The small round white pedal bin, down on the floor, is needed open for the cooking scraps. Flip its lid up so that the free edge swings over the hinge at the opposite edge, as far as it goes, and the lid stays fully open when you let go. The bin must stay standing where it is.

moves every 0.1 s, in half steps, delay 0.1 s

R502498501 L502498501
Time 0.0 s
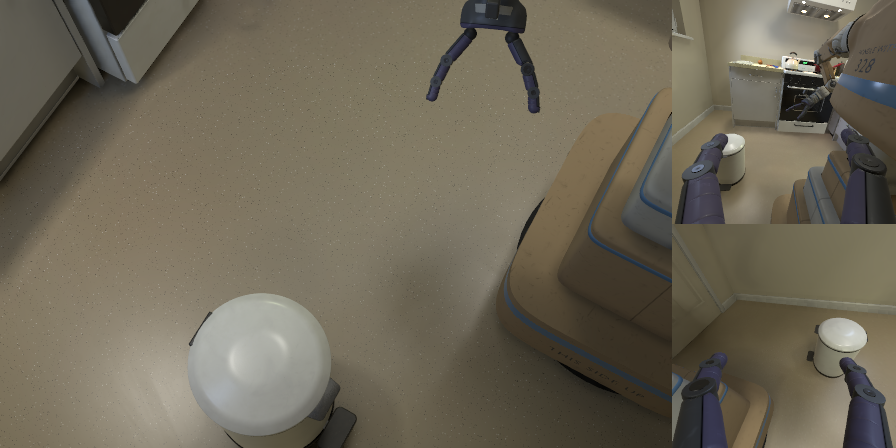C570 R552787407490553416403514520126t500426646i500574647e536702464 L645738318420514558556483581126t500575646i500426647e749737306

R502500501 L502500501
R502508501e498510499 L502508501e500512500
R502518501e497522496 L502520501e500524500
R502528501e497532496 L502528501e498534499
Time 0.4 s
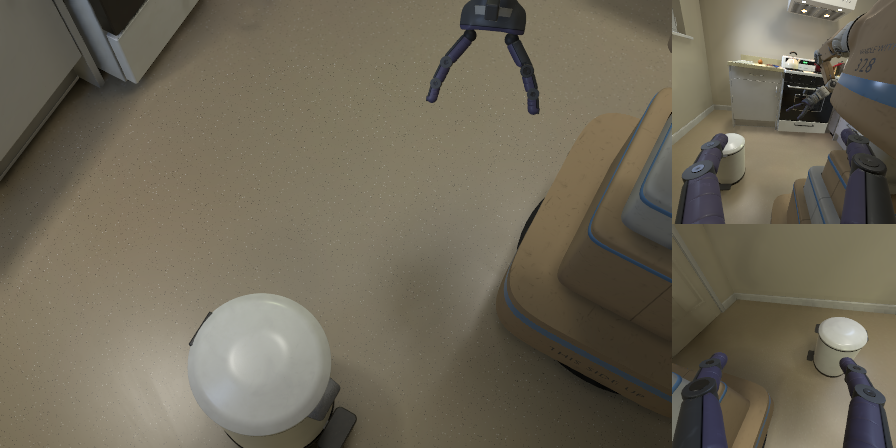C570 R552789408490554416403514520126t500426646i500574647e536704464 L645741318420514558556483581126t500575646i500426647e749739306

R502536501e499538497 L502538501e500540500
R502544501e502544501 L502546501e500544500
R502548501e502546501 L502548501e500544500
R502544501e500544500 L502544501e500542500
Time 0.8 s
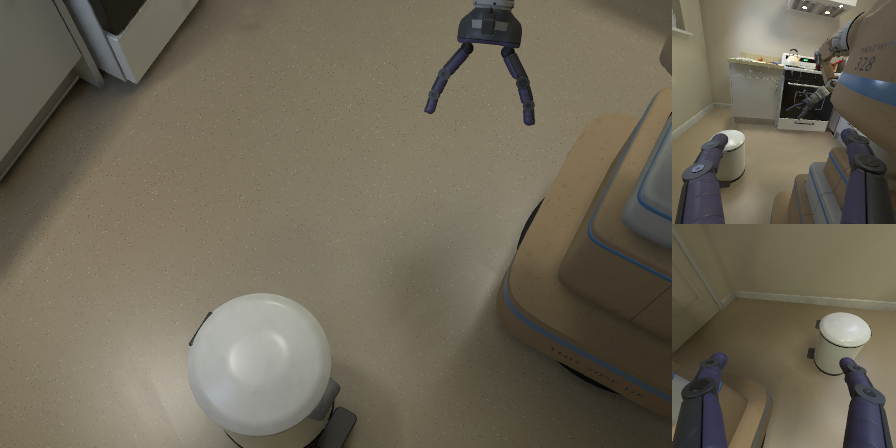C570 R552799408490554416403514520126t500426646i500574647e536714464 L645751318420514558556483581126t500575646i500426647e749749306

R502538501e497540496 L504538502e501542498
R501538503e497540496 L502538501e501542498
R502538501e497540496 L502538501e499542497
R502538501e497540496 L502540501e499542497
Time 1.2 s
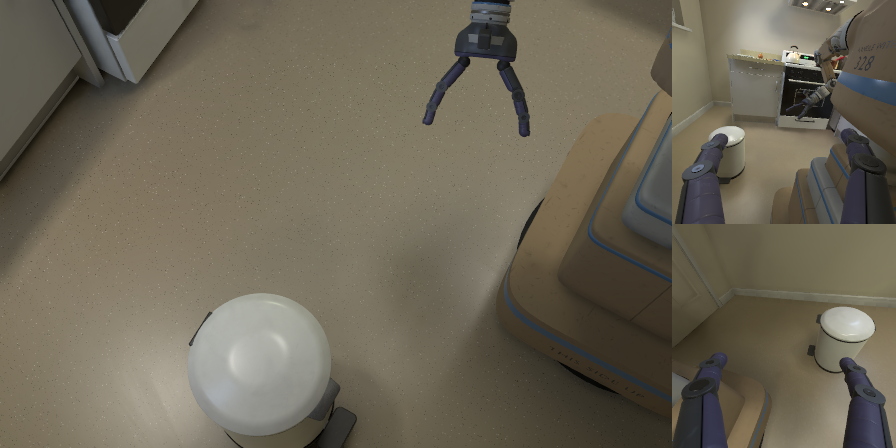C570 R552808408490554416403514520126t500426646i500574647e536723464 L645760318420514558556483581126t500575646i500426647e749758306

R502536501e496540496 L502538501e501542498
R502538501e497540496 L502538501e499542497
R502540501e499542497 L502540501e499544497
R502542501e497542496 L502542501e501544498
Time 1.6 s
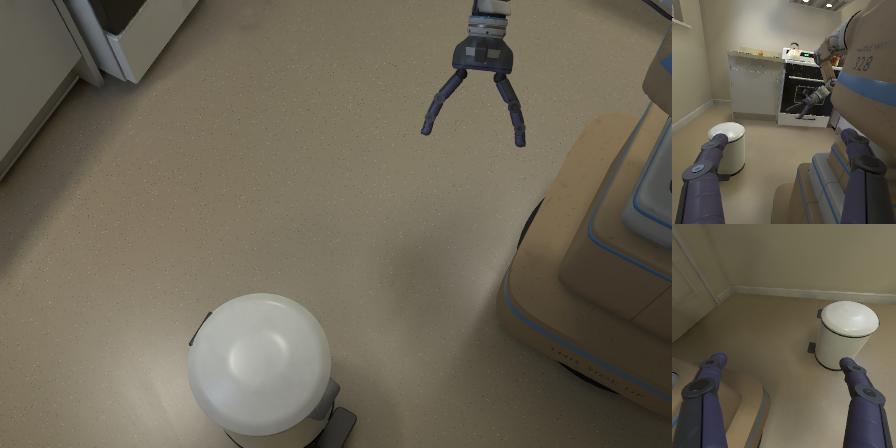C570 R552818408490554416403514520126t500426646i500574647e536733463 L645769318420514558556483581126t500575646i500426647e749767306

R502536501e496538494 L502536501e499542497
R502538501500500500500e496540494 L502536501e499542497
R500536500e497538496 L502536501e500540496
R502538501e497540496 L502540501e502542496
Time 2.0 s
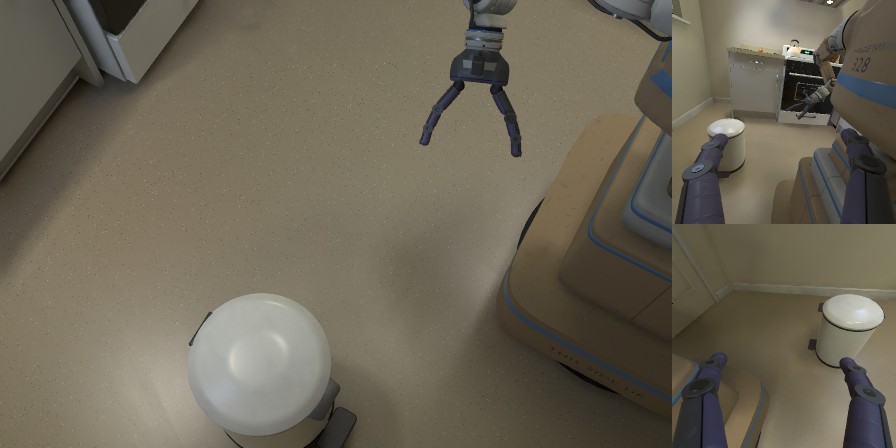C570 R552826408490554416403514520126t500426646i500574647e535742462 L645778318420514558556483581126t500575646i500426647e749777305

R502540501e498544495 L502540501e501544498
R500538500e498542495 L502538501e499542497
R500536500e497538496 L502536501e502540496
R502538501e498540495 L502538501e502542496
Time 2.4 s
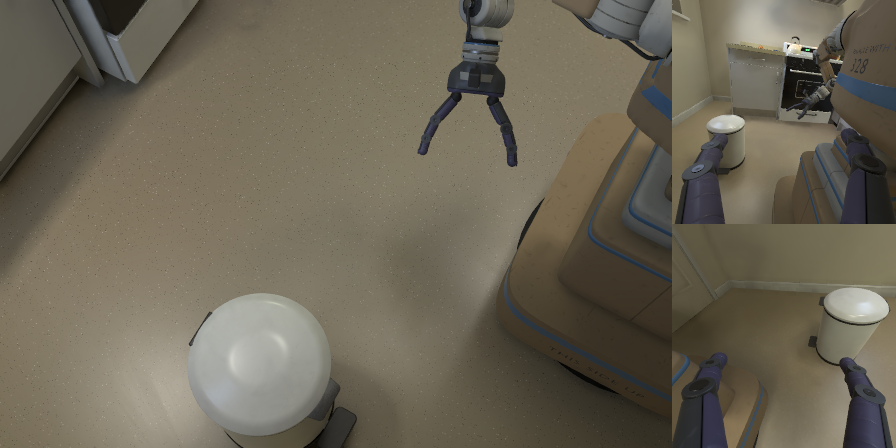C570 R552836408490554416403514520126t500426646i500574647e535751462 L645787318420514558556483581126t500575646i500426647e750786305

R502532501e495538493 L502532501e500540496
R500524500e492532489 L502524501e501536494
R500514500e495522493 L502514501e501524494
hold
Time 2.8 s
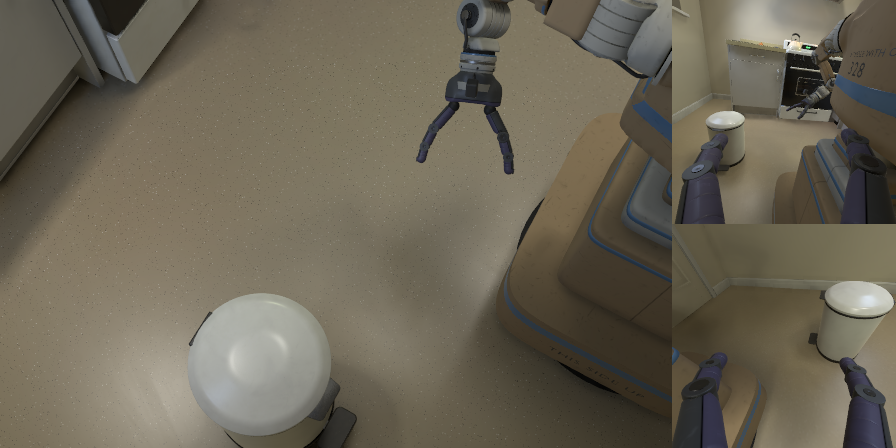C570 R552841407490554416403514520126t500426646i500574647e534758460 L645793318420514558556483581126t500575646i500426647e750793304

hold
hold
hold
hold
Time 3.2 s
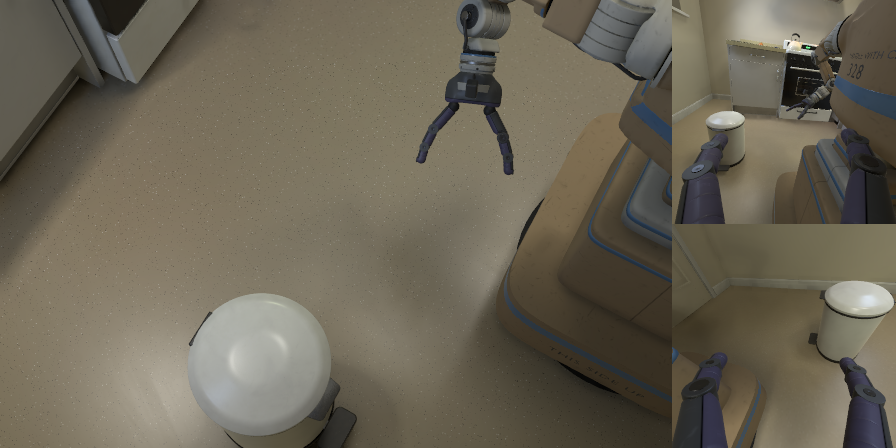C570 R552841408490554416403514520126t500426646i500574647e534758460 L645793318420514558556483581126t500575646i500426647e750793304

R492502480503498508500t500505500i500494500
R481508457505498516500t500512500i500488500
R469512437509496522500t500511500i500489500 L502498501
R463514423512494529500t500509499i500490499
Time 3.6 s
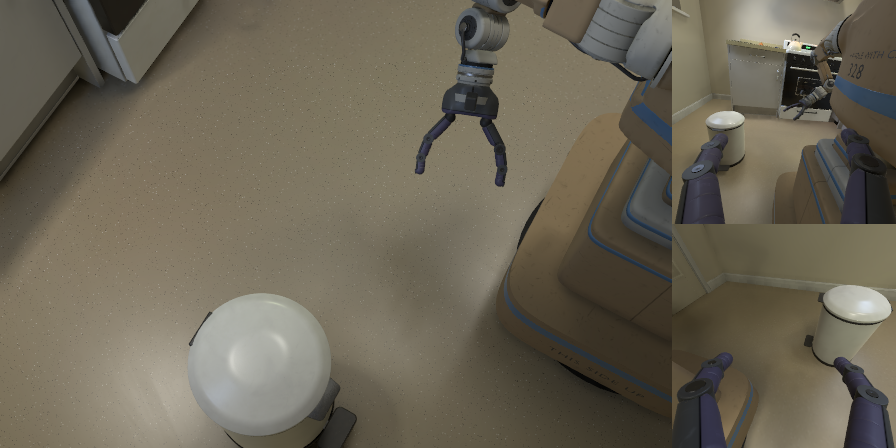C570 R548843399486555418402503519109t500436646i500563647e533758458 L645793318420514558556483581126t500575646i500426647e750793304

R460516415513494531500t500507500i500490500
R456518409515494532500t500506500i500489500
R455518408515492532500t500506500i500488500
R456518409515492532500t500507500i500491500
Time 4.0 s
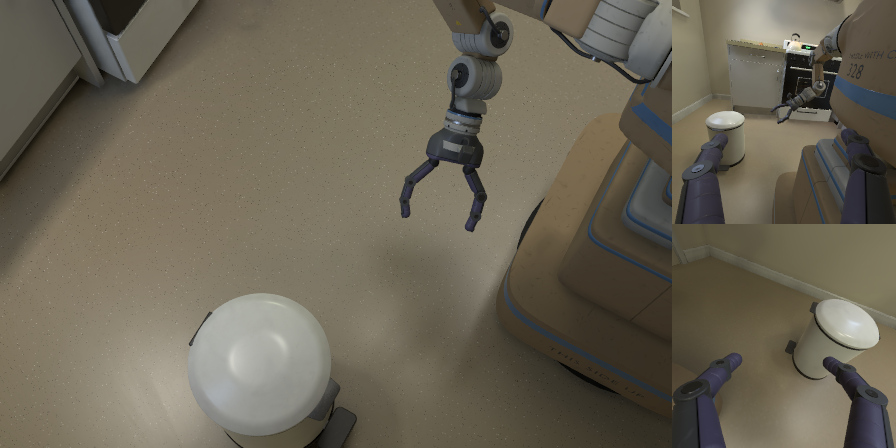C570 R538848380476559423403478513088t500445646i500550647e533763457 L646793318420514558556483581126t500575646i500426647e750793304

R455520410515494532500t500507500i500496500
R455520410515494532500t500508500i500498500
R455522410514494534500t500499500i500493499
R456522413514494534500t500511500i500474496
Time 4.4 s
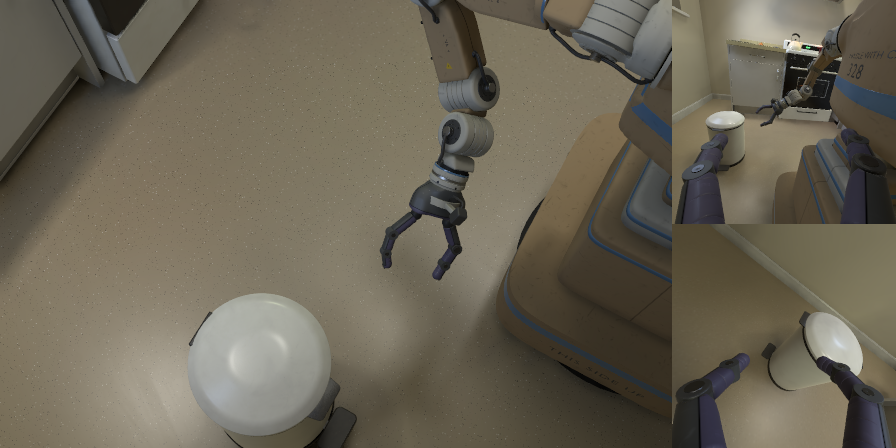C570 R528853360464559428412453505075t500452646i500544647e538780454 L646793318420514558556483581126t500575646i500426647e750793304

R457524411515492532500t500502500i500501500
R456528410515492532500t500502500i500508501e518576428
R455530412515494532500e519570418
R456532418513494531500e523562415
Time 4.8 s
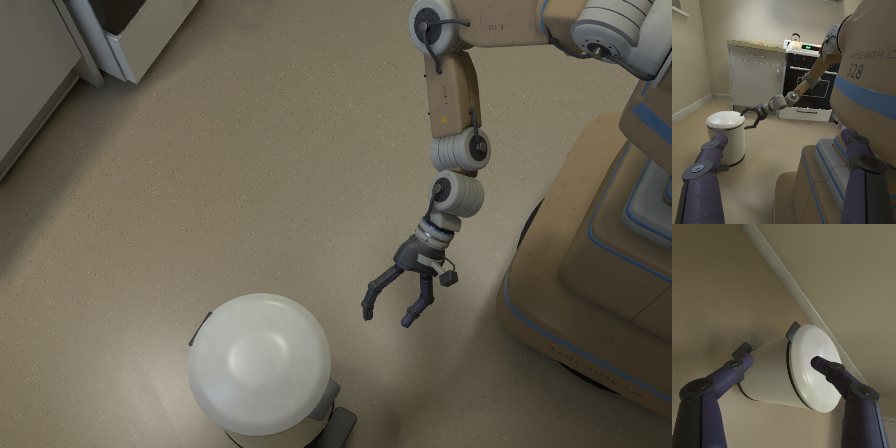C570 R517860340453556432427432495070t500456646i500543647e543797440 L646793318420514558556483581126t500575646i500426647e750793304

R461534427512494529500e522550417
R468534439512494526500
R476530459508496520500
R484524474504498513500
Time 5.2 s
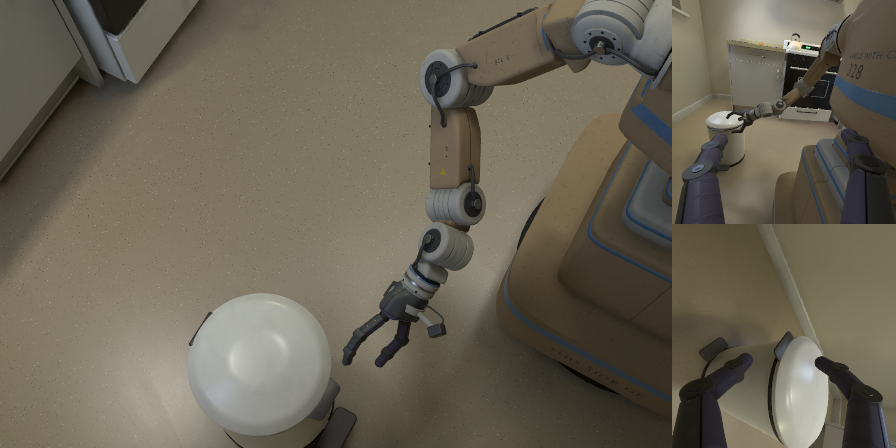C570 R510868326445552435442420486071t500456646i500544647e547806423 L646793318420514558556483581126t500575646i500426647e750793304

R492516489503498508500
R496508496502500505500
R497504501
R501500503
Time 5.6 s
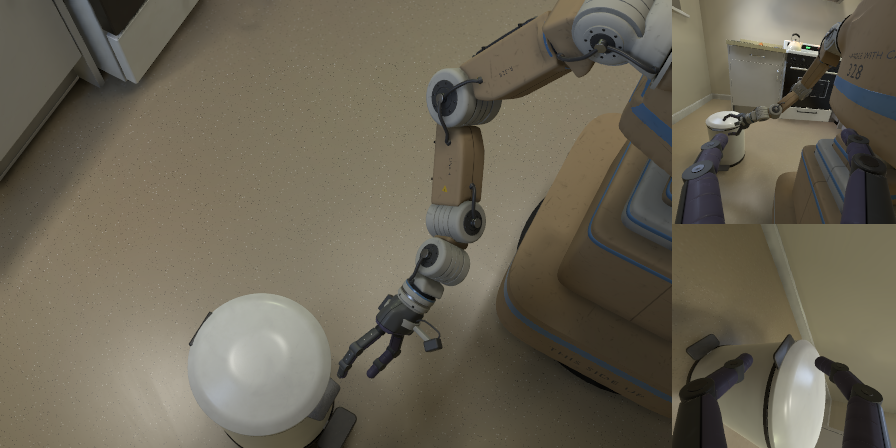C570 R508870324443551435445418484072t500456646i500544647e549808420 L646793318420514558556483581126t500575646i500426647e750793304

hold
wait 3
R501496503
hold
hold
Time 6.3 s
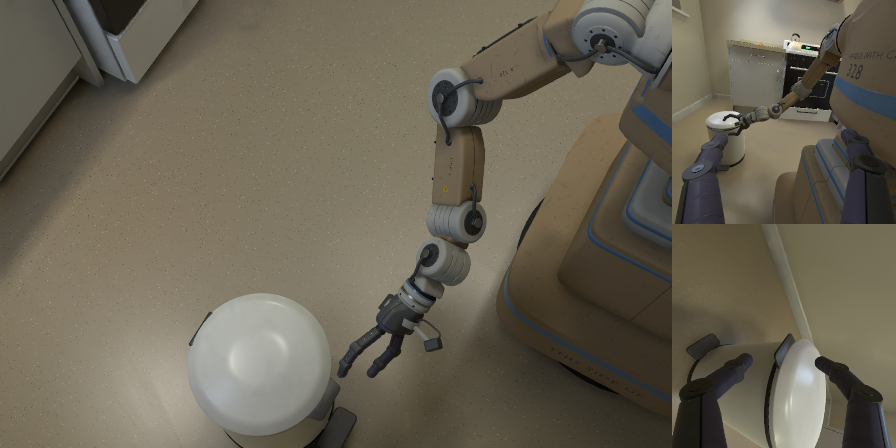C570 R508870324443551435445418484072t500456646i500544647e549808420 L646793318420514558556483581126t500575646i500426647e750793304

R500496500
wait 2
R486508497
R472520493
R466526487
R464524482
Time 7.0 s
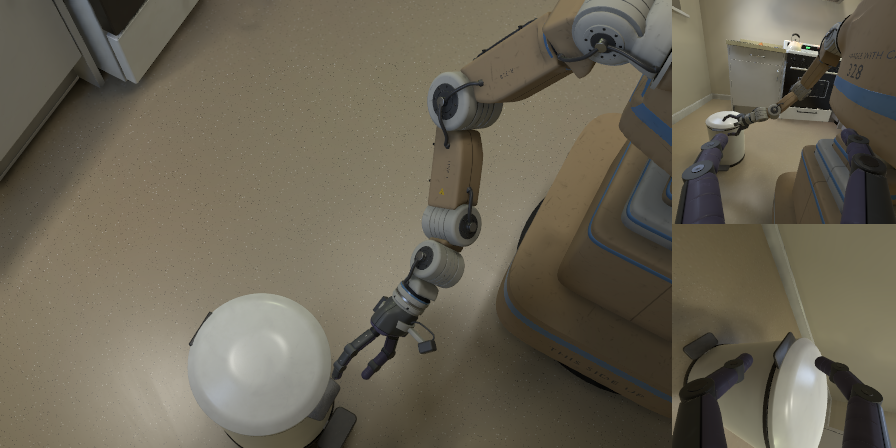C570 R504874323443551435445418484072t500456646i500544647e550808415 L646793318420514558556483581126t500575646i500426647e750793304

R465516480
R462508481
R464498482
R471490483
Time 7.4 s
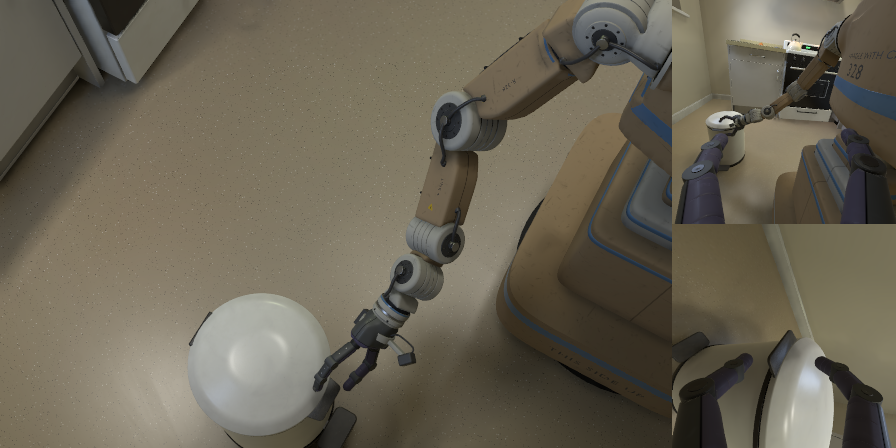C570 R496877319443551435445418484072t500456646i500544647e550808407 L646793318420514558556483581126t500575646i500426647e750793304

R479480489
R488470496
R496452500504504502500
R496432503505508503500e471480526
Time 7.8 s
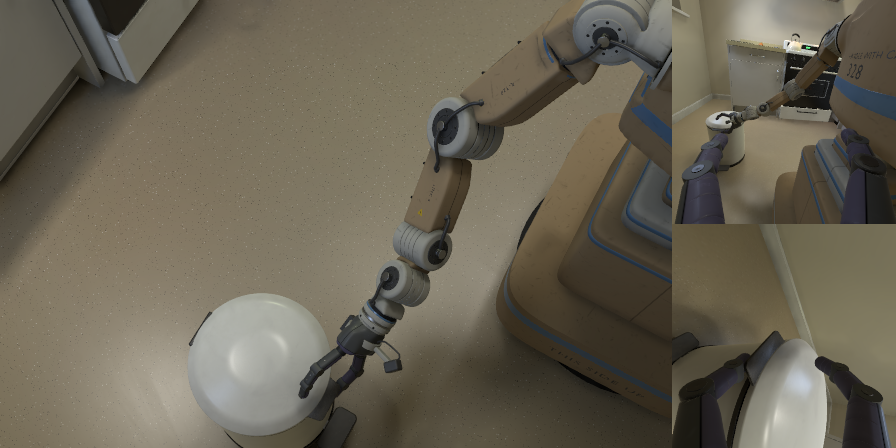C570 R492873317443551436445418484073t500454646i500544647e547806408 L646793318420514558556483581126t500575646i500426647e750793304

R493418505506512505500e467476526
R487408507506514505500
R479402512506514505500
R472396515508514506500t500502499
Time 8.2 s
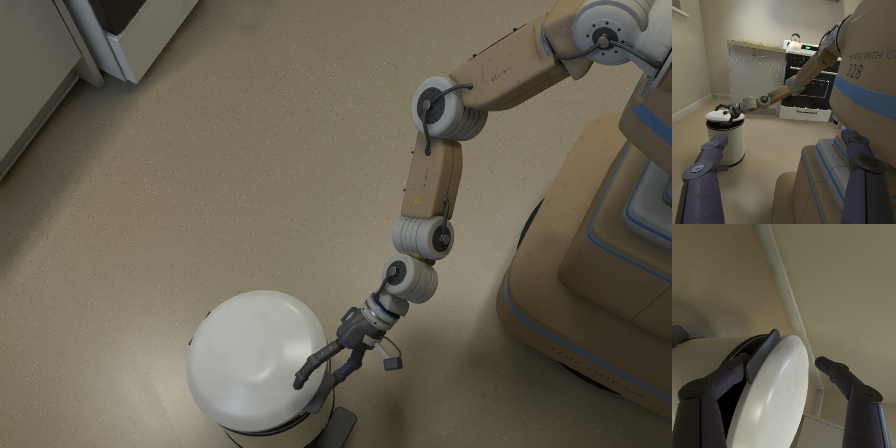C570 R490856318436552444446417485073t500454646i500544647e540800414 L646793318420514558556483581126t500575646i500426647e750793304

R466398519508516506500
R458400521508516506500
R451406527509516504500t500502500
R446410531509518504500e477472497
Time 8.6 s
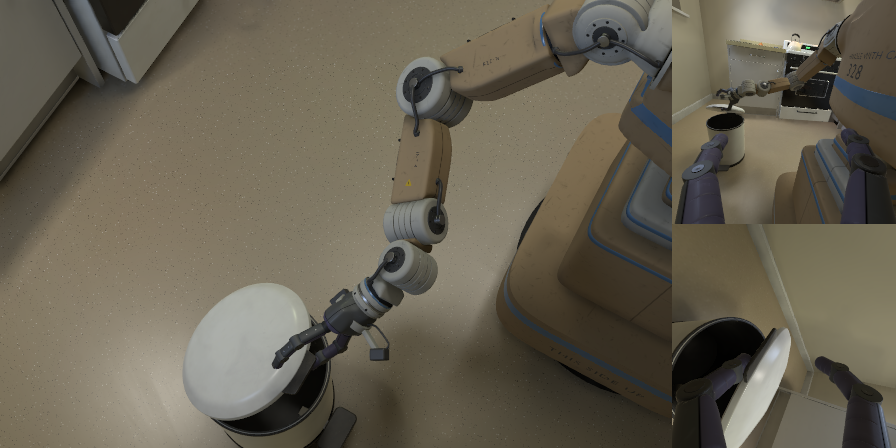C570 R481835322428552454448416485073t500455645i500544647e535795416 L646793318420514558556483581126t500575646i500426647e750793304

R440418535510518507500
R435426537510516507500
R426432541508516506500
R425442543509516504500
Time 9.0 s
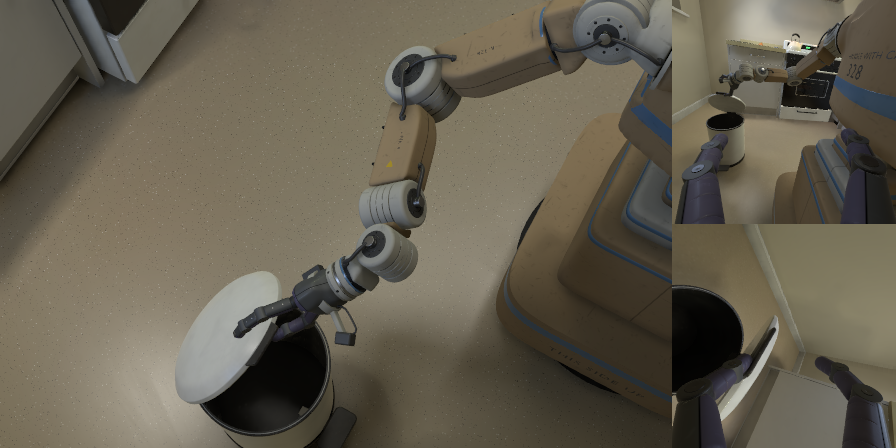C570 R467818330421552468450414486072t500455646i500544647e531790415 L646793318420514558556483581126t500575646i500426647e750793304

R422450544509516504500t500502501
R425462543508514506500
R428470540508514506500
R437478536506512505500
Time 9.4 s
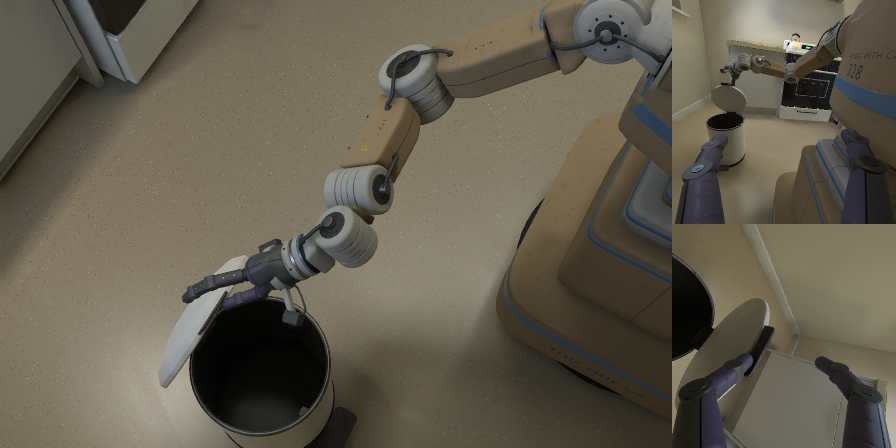C570 R450809340416550480452414486071t500456646i500544647e528785413 L646793318420514558556483581126t500575646i500426647e750793304

R448484532504510504500
R454488529504508504500
R466492519504504502500
R474494516502504501500t500499500
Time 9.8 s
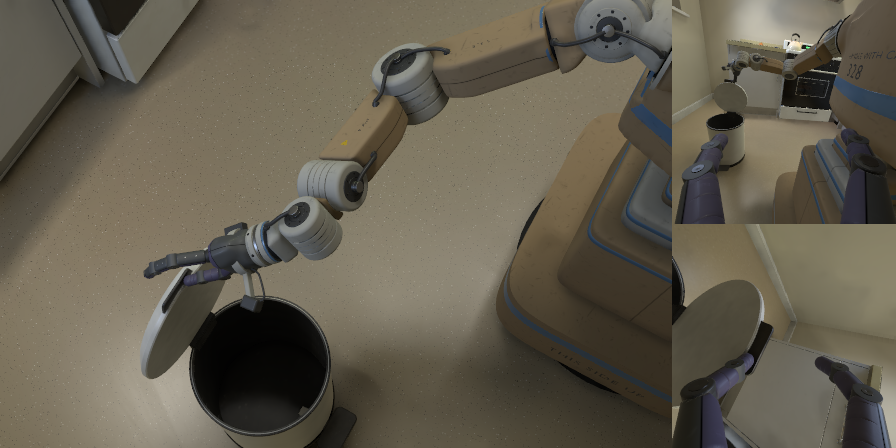C570 R438807346413549488453413486071t500456647i500544647e526781410 L645793318420514558556483581126t500575646i500426647e750793304

R482496513
R486498511
R489496508
R492496507
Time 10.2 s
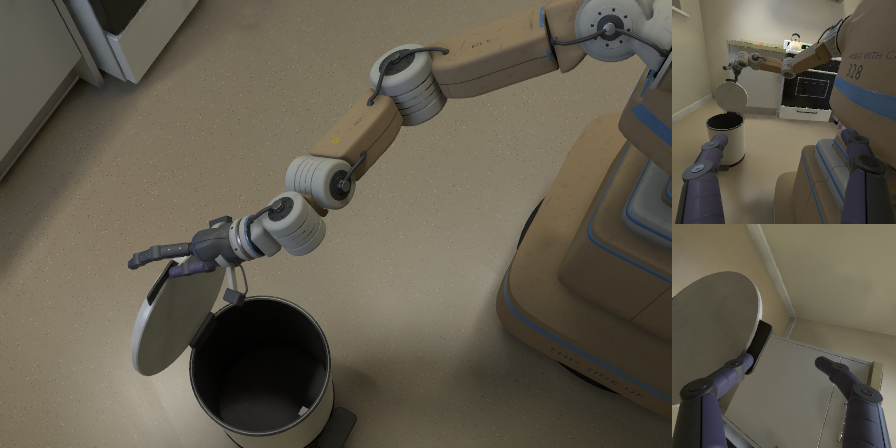C570 R434807349413549489453413486071t500456647i500544647e526780410 L645793318420514558556483581126t500575646i500426647e750793304

hold
R497498505
Rt500501499
hold
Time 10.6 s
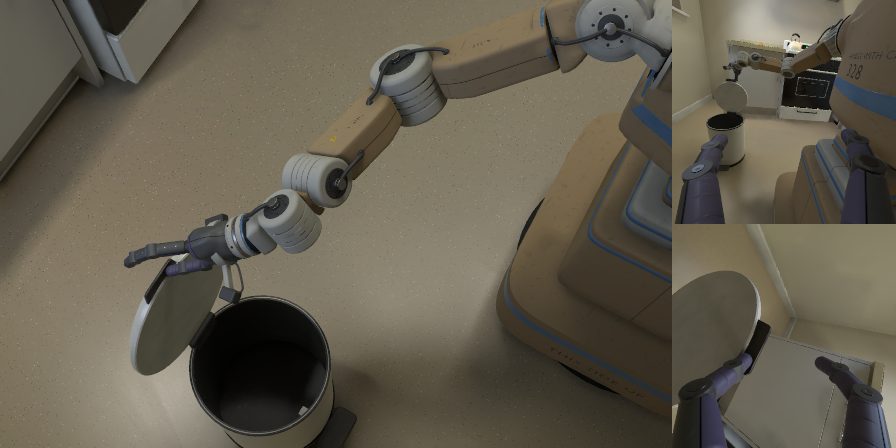C570 R433807349413549489453413486073t500454646i500544647e526780410 L646793318420514558556483581126t500575646i500426647e750793304

R501498503t500494500i500507500
R515496496t500480500i500519500e499496502
R533496488t500466497i500528500
R555494476t500479499
R572490469t500494501
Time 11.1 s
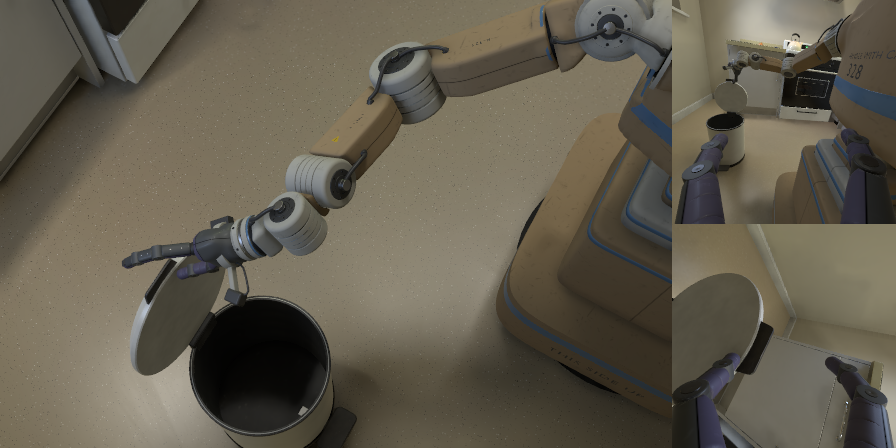C570 R438806347413549489453413486123t500427645i500568648e526781411 L645793318420514558556483581126t500575646i500426647e750793304

R586486467t500501501 L502498501
R592484468i500501500
R587482474t500499500
R576480478
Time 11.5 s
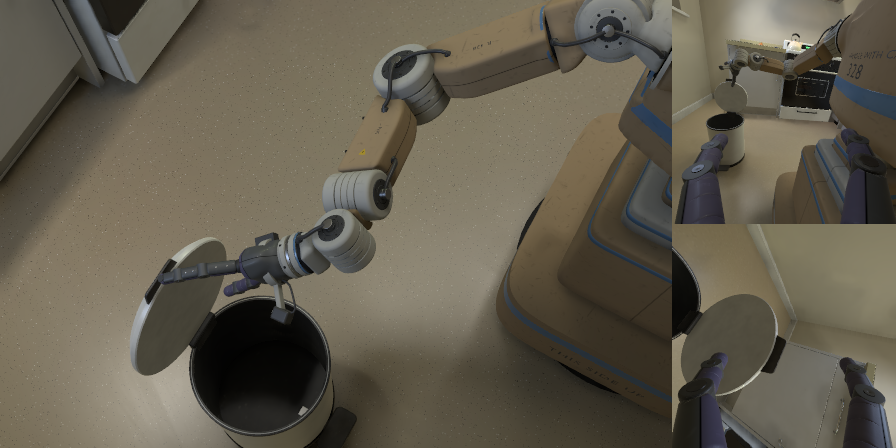C570 R456804340413548489453413486126t500426646i500574647e527784411 L645793318420514558556483581126t500575646i500426647e750793304

R559482485
R540486491
R524490496
R512494499
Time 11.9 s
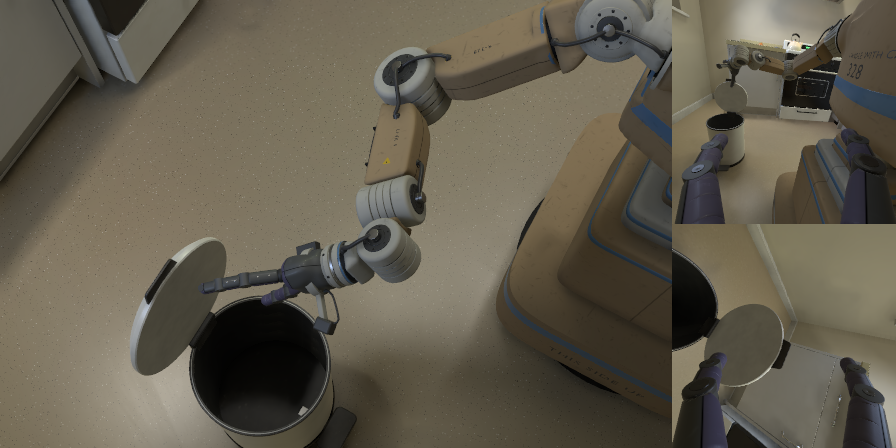C570 R467801337413548489453413486126t500425646i500574647e527783410 L645793318420514558556483581126t500575646i500426647e750793304

R504496500
hold
R502496501
hold
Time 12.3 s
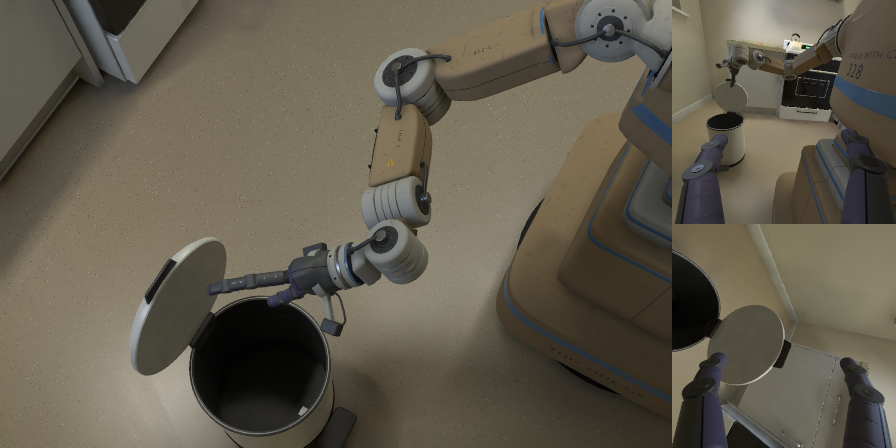C570 R468801337413548489453413486126t500425646i500574647e527783410 L645793318420514558556483581126t500575646i500426647e750793304

hold
hold
hold
hold
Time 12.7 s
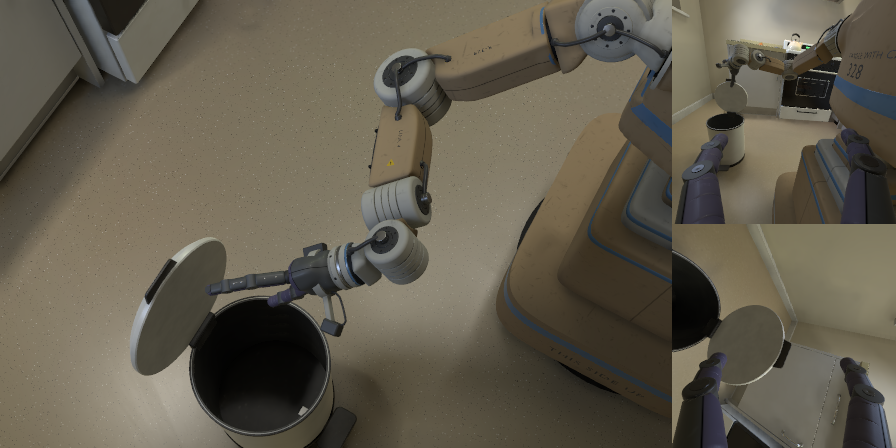C570 R468801337413548489453413486126t500425646i500574647e527783410 L645793318420514558556483581126t500575646i500426647e750793304

hold
hold
hold
hold
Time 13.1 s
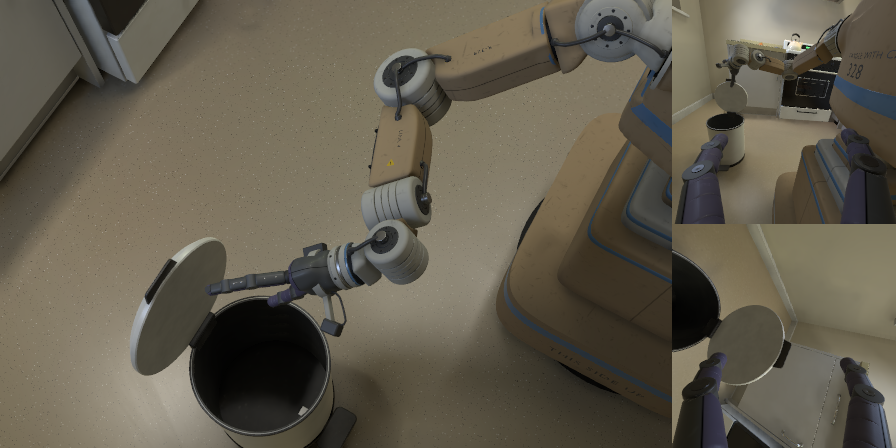C570 R468801337413548489453413486126t500425646i500574647e527783410 L645793318420514558556483581126t500575646i500426647e750793304

done
